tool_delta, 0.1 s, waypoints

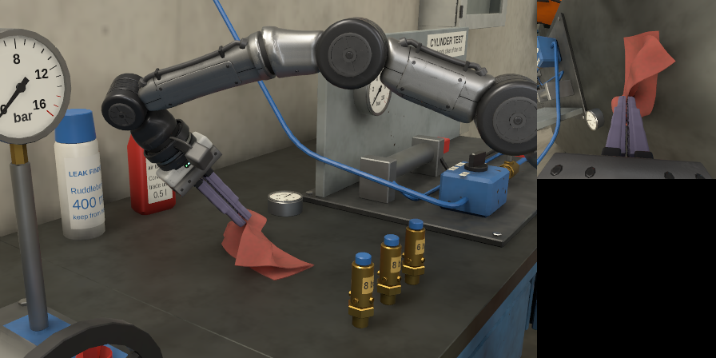R -43 303 843, 57 76 32, -66 65 -37, 2. Camera 361, 0 28 96, 100 0 0

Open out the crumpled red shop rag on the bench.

R505453454487498493498
